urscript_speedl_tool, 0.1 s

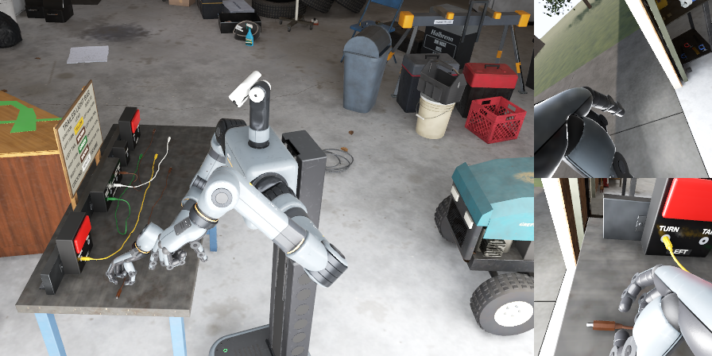R -474 1342 1249, -5 89 -46, -91 14 38, 11, tips 17 27 107, 26 66 109, 6 44 75, -13 41 66. L -178 825 837, 0 100 0, 94 0 34, 71, tips 17 13 122, 29 -105 124, 6 -44 75, -13 -40 67. Base. Camera 2251, 2 57 82, 100 -3 0

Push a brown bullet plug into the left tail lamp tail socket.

speedl(in_tool([-0.004, 0.001, 0.015, 0.00, 0.00, 0.00]), a=5) # right
rq_move(225) # right
set_thumb([0.000, 0.000, 0.000]) # right
set_index([0.000, 0.000, 0.000]) # right
set_middle([0.000, 0.000, 0.000]) # right
set_ring([0.000, 0.000, 0.000]) # right
speedl(in_tool([0.000, 0.000, 0.000, 0.00, 0.00, 0.00]), a=5) # left
rq_move(67) # left
set_thumb([0.000, 0.000, 0.000]) # left
set_index([0.000, 0.000, 0.000]) # left
set_middle([0.000, 0.000, 0.000]) # left
set_ring([0.000, 0.000, 0.000]) # left
set_base([0.000, 0.000, 0.00])
